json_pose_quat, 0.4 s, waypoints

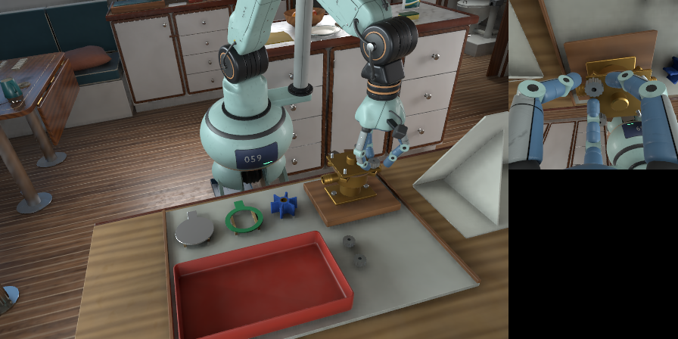R 477 171 139, 0 1 -100, -61 -79 -1, 36, tips 0 -26 147, 22 13 146, -23 13 147. Base. Camera 1073 -208 593, -81 15 -56, 24 97 -8
{"arm": {"position": [0.477, 0.171, 0.139], "rotation": [0.003, -0.947, 0.322, 0.002], "gripper": 0.036, "thumb": [0.000, -0.026, 0.147], "index": [0.022, 0.013, 0.146], "middle": [-0.023, 0.013, 0.147]}, "base": [0.000, 0.000, 0.000]}

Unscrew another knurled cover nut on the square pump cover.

{"arm": {"position": [0.477, 0.171, 0.135], "rotation": [0.004, -0.947, 0.322, 0.002], "gripper": 0.022, "thumb": [0.000, -0.014, 0.147], "index": [0.012, 0.007, 0.146], "middle": [-0.012, 0.007, 0.147]}}
